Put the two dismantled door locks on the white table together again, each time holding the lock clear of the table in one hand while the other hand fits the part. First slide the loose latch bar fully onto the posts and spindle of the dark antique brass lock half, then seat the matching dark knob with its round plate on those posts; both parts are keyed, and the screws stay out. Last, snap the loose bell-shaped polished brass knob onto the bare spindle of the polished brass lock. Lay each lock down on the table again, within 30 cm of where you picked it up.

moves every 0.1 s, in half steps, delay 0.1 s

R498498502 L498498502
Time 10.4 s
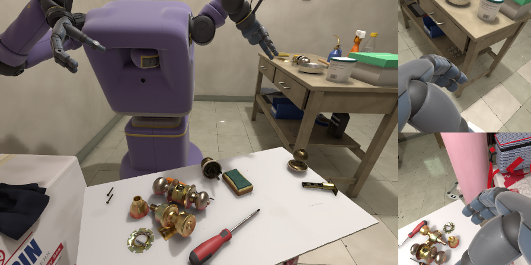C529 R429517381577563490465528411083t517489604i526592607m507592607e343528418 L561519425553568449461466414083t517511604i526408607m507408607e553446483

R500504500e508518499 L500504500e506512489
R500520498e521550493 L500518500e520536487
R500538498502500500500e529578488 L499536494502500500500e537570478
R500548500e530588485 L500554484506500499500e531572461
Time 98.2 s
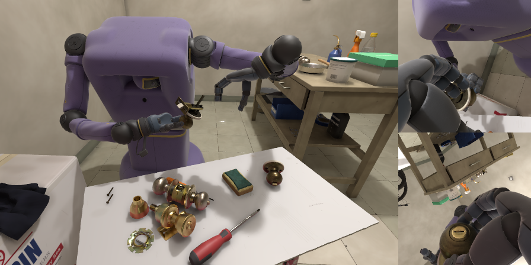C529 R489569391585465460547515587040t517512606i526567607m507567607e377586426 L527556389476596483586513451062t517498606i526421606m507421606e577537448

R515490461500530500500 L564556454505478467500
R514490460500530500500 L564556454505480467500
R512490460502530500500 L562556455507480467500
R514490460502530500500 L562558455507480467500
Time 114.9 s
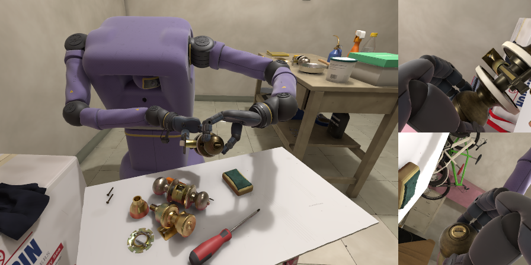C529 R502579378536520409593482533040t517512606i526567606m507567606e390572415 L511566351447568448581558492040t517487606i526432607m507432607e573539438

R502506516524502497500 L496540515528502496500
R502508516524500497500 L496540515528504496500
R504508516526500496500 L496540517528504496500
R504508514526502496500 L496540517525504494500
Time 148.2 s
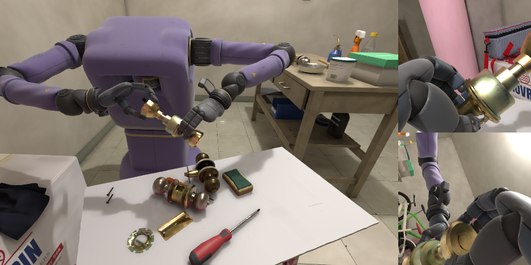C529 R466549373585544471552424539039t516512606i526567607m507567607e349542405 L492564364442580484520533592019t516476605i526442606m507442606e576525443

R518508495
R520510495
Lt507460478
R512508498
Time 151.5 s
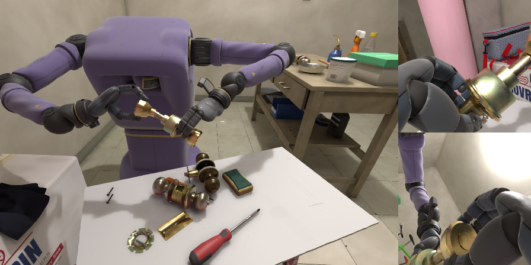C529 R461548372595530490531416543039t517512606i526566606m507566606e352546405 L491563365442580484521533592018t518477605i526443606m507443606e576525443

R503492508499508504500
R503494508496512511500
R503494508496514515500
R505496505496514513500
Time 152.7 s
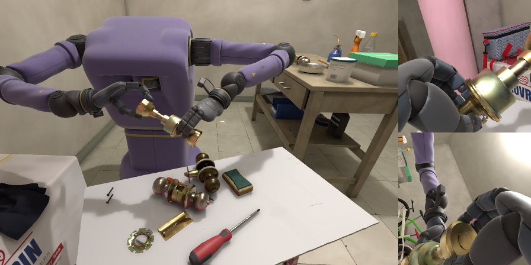C529 R463548373587542475549422540039t517512606i526566606m507567606e348541405 L491564365442580484521533592018t518477605i526443606m507443606e576525443

R512504498 L494494503500502500500
R510502499 L491492505
R508502499 L485488508498504502500
R512504498 L481486509t501460478
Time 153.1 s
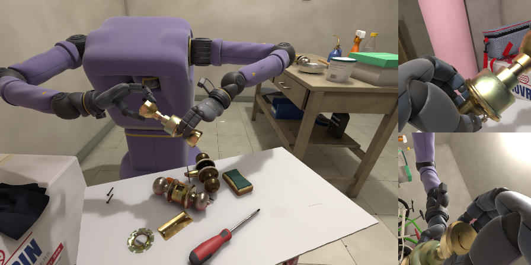C529 R464549372587542475549422540039t517512606i526566606m507566606e349542405 L491564364442580484521533592018t517477605i526443606m507443606e576525443

R514506496 L477484509
R516508496 L475484512499506504500t505460478
R518510495 L472482514497508505500
R516510496 L475484512
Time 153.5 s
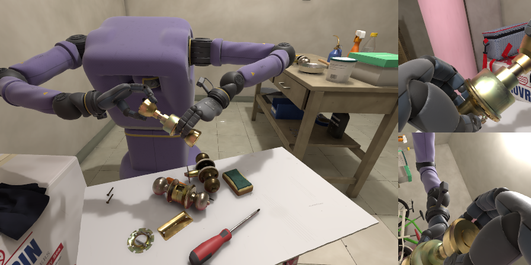C529 R465549372587542475548422540037t518514605i526566606m507566606e351542404 L490563364442580485520533592018t518477605i526443606m507443606e576525442

L475482512
hold
Rt504535483i500470485m500482494
Rt502529488i500475489m500486496
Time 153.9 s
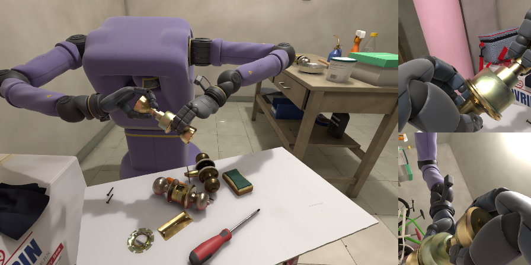C529 R467550371587542475549422540015t518526603i526556604m507557604e352543404 L487562366440579485522534591018t519477605i526443606m507443606e576525441

R498496502t503530486i500474488m500485496
R502500500t503533484i500474487 L494494503
R506502499t503533484i500475487 L493492505
R510504499t503532486i500476488m500487496 L489490506
R512504498t502530487i500477489m500488496 L487488508
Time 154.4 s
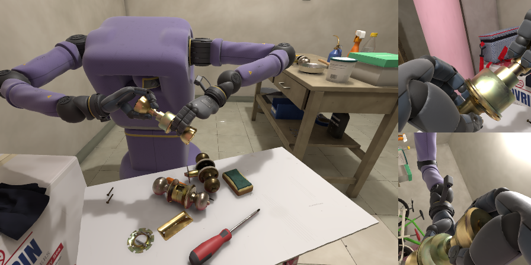C529 R468550371588541475548422540015t518525603i526556605m507556605e353543404 L488562365441579485522534592018t519477605i526443606m507443606e576525441

R514506498 L483486509498504502500
R516508498t502529488i500479490m500489496 L479484511
R518510495m500490497 L477484511
R518512495t502528489i500480491 L474482514
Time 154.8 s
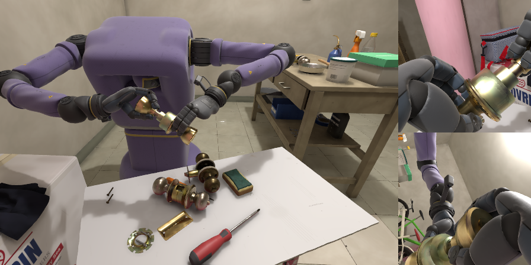C529 R469550371588541475548422540015t518525604i526555605m507555605e354544403 L488562365441579484521533592018t518477605i526443606m507443606e576525441

R520514495
R520514495 L470480515
hold
Rt502527489i500482492
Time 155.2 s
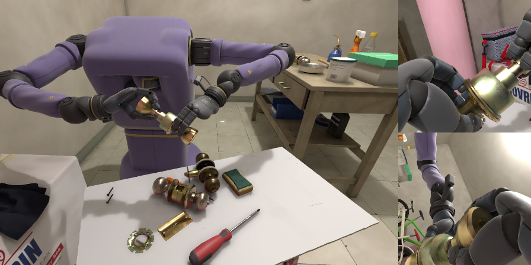C529 R469551371588541475548422540014t519524604i526554604m507554604e354544403 L488562365442580484520533592018t517477605i526443606m507443606e575525441

Rt502527490m500492498
Rt501526490i500483493
Rt501526490
L472480516
R512510496 L476482516
R506506499 L480484513
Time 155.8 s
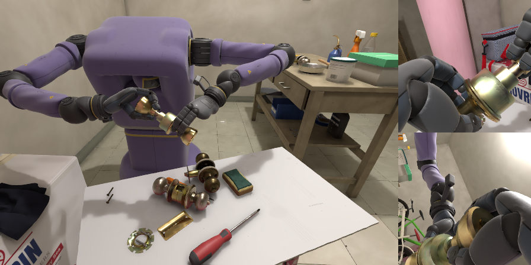C529 R469551371588541475548422540015t519524604i526554604m507554604e354544403 L488562365442580484521533592018t517477605i526443606m507443606e576525441

R502504500 L483486511
R498502500t501525491i500484493m500493498 L489488508e497492492
R496500501 L493492507e497494494
R494498501t501524491 L497492505e497496494
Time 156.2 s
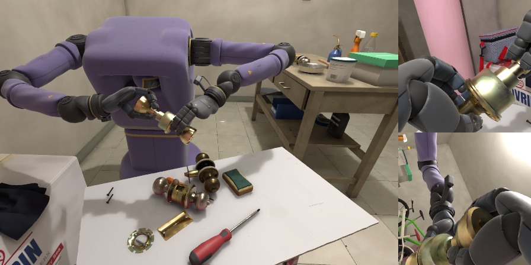C529 R468550372588541475548422540015t519524604i526554605m507554605e353543404 L487562365440579485522534591018t518477605i526443606m507443606e575524441

R494498501 L501494504
R494496501 L502496502
R494496501
hold
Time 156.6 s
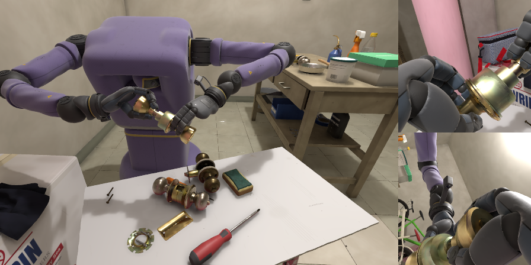C529 R468550372588541475548422540015t519524604i526554605m507554605e353543404 L487562366440579486523534591018t519477605i526443606m507443606e576524441

hold
Rt500512497i500492497m500496499
Rt500499500i500499500m500499500
Rt500498500i500502500m500502500
Rt500497500i500504500m500504500
Rt499491500i500511500m500511500
Rt499476500i500526500m500526500
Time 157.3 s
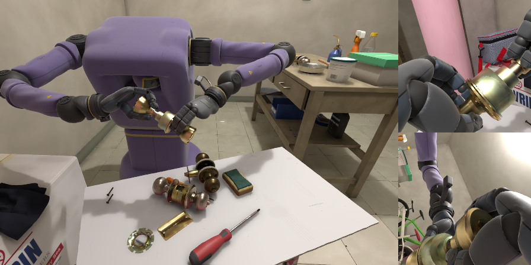C529 R467550371587542475549422540025t519519604i526559605m507559605e352543404 L487562365440579485523534591018t519477605i526443606m507443606e576524441

Rt498473500i500528500m500524501
Rt499483501i500518501m500517501
Rt499494500i500506500
hold
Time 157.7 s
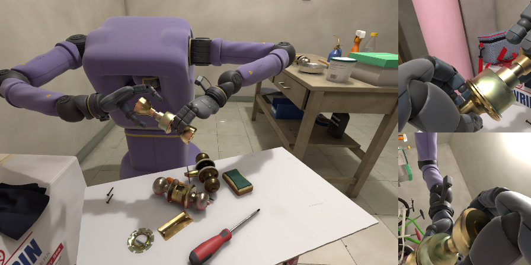C529 R467550371587542475549422540072t517496605i526583606m507583606e352543404 L487562365440579485523535591018t519477605i526443606m507443606e576524441

Rt500502500
hold
hold
R498496502
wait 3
R496496503
hold
R496496503
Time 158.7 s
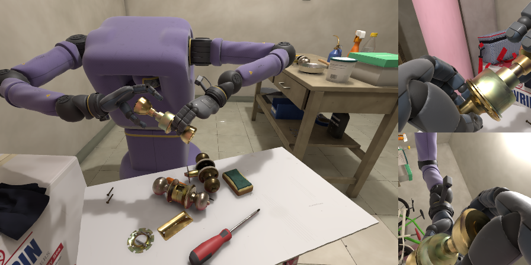C529 R467550371587542475549422540070t517498605i526583606m507583606e352543404 L487562365440579485523535591018t519477605i526443606m507443606e576524441

R496496503 Lt502460478
R496496503
hold
hold
R473484510t500497500i500503500m500503500
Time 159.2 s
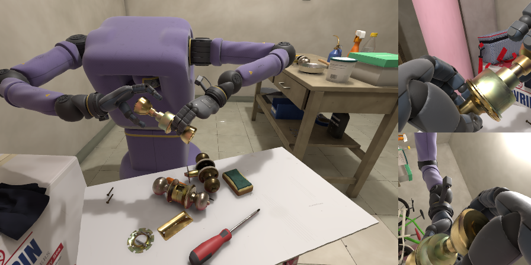C529 R466550372587542475549422540070t517498605i526583606m507583606e352543404 L487562365440579485523535591018t518477605i526443606m507443606e576524441

R448472518
R430464522
R425464523 L496496501500502500500
R417470528 L482506490497512496500
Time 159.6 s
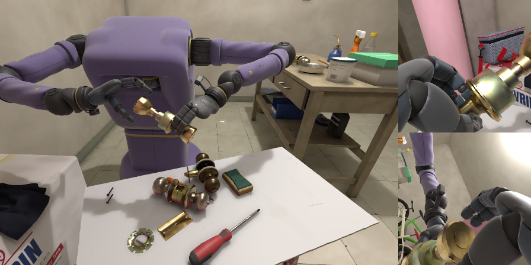C529 R455545375587542474549423540076t517495605i526586606m507586606e338538409 L487562365440579485523535591018t518477605i526443606m507443606e576524441

R417480530 L469514478495522491500
R437490523e450486532 L471512478495520491500
R460496516 L478506485495516493500
R469498513 L480506491495514495500
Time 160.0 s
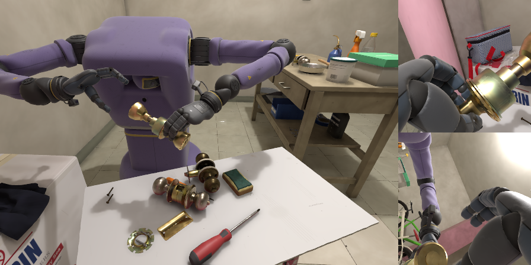C529 R440542380587542475549423540076t517495605i526586606m507586606e326535416 L482565362443582491537536586018t518477605i526443606m507443606e571519432

R469496513 L482504488495512495500
R469496513e492500511 L486506484495510495500e472474464
R469498513e481498519 L484506484495512495500e480508471
R458498516 L475512483497518490500
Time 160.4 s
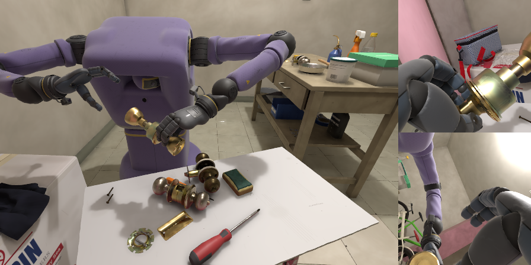C529 R433541382587542475549423540076t517495605i526586606m507586606e321534421 L479567358446584493546537581018t518477605i526443606m507443606e566515426

R445498522 L462516477494528489500
R437498523 L456520472492532487500
R443498522 L453522466490536485500
R452496519 L448522463488540484500
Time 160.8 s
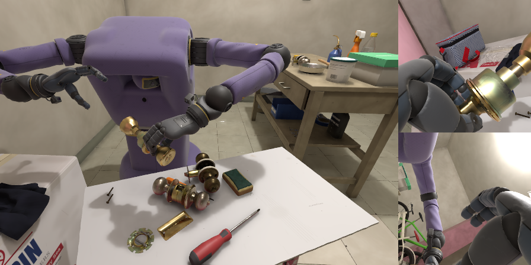C529 R420542387587542474549423540076t517495605i526586606m507586606e313533431 L470573351454589501569535564018t518477605i526443606m507443606e558528415

R473498512 L446526461488540484500
L446528459488540484500
L448532459489540481500
L452536464489538483500
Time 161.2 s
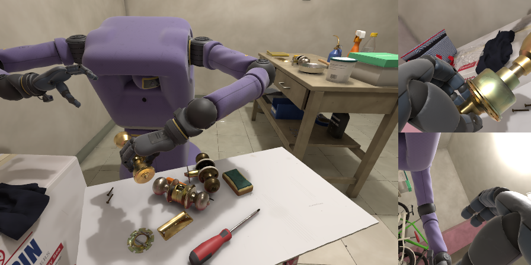C529 R417542388587542475549423540076t517495605i526586606m507586606e311533434 L460579343465594505586530540018t518477605i526443606m507443606e540536403

L459544472490530487500
L473556480495520491500
L486558488497512494500e439528485
L493556497497506496500
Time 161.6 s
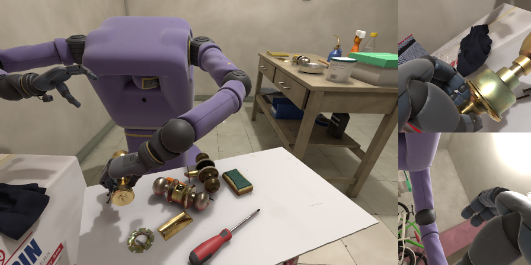C529 R417542388587542475549423540076t517495605i526586606m507586606e311533433 L452591338474596506595524520018t518477605i526443606m507443606e524542397

L500548500
L500538502t501460478
L502520502
hold
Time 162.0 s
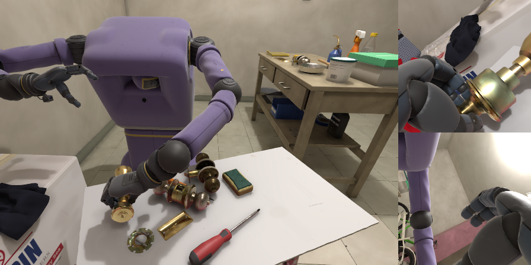C529 R417542388587542475549423540076t517495605i526586606m507586606e311533433 L452602337476597506596523518018t518477605i526443606m507443606e521547398

hold
L501494504
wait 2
R502498502 L505492503
hold
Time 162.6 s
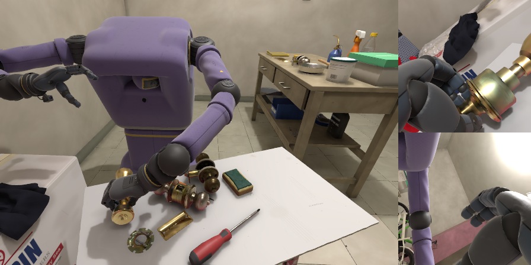C529 R417542388587542475549423540076t517495605i526586606m507586606e311533433 L452602337476597506596523518018t518477605i526443606m507443606e521547398

hold
hold
L501502504
L501510504
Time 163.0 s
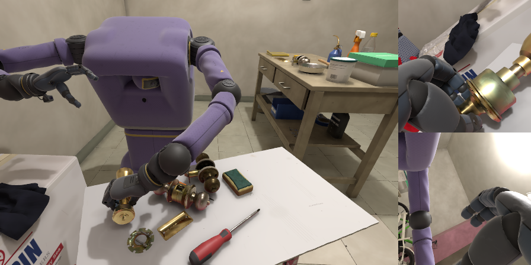C529 R417542388587542475549423540076t517495605i526586606m507586606e311533433 L452602337476597505596523518018t518477605i526443606m507443606e521547398

L501514504
L500512502
hold
L501498504
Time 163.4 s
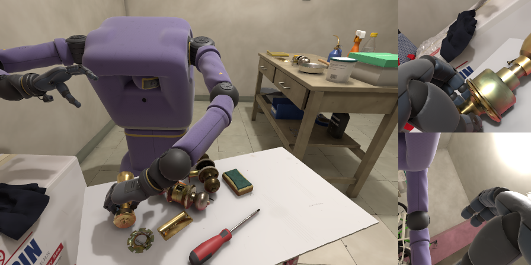C529 R417542388587542475549423540076t517495605i526586606m507586606e311533433 L452605337476597506596523518018t518477605i526443606m507443606e520549398

hold
hold
L501498504t499478492i500515494m500508497
L501500504t500501500i500501500m500501500
Lt500502500i500498500m500498500
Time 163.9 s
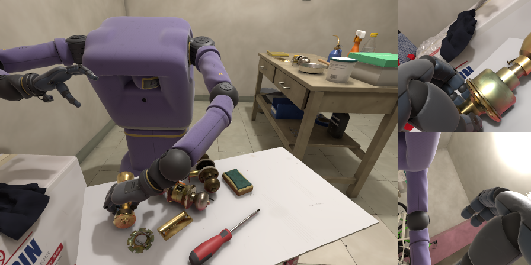C529 R417542388587542475549423540076t517495605i526586606m507586606e311533433 L452606337475597505596523518019t518477605i526443606m507442606e520550398

Lt500504500i500496500m500496500
Lt499510500i500489500m500489500
R502496502 Lt498523499i500476499m500477499
Lt499518500i500475499m500475499
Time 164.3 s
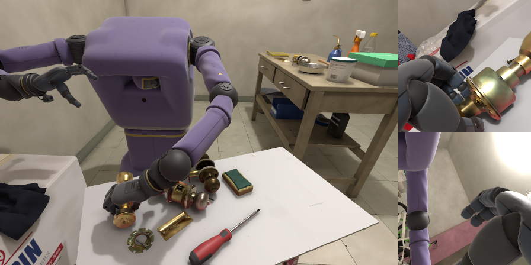C529 R417542388587542475549423540076t517495605i526586606m507586606e311533433 L452606337476597506596523518032t518484605i526436606m507436606e519550398

Lt499511500i500478498m500486499
Li500492499m500499500
Li500504501m500505501
Lt500499500i500506501m500507501
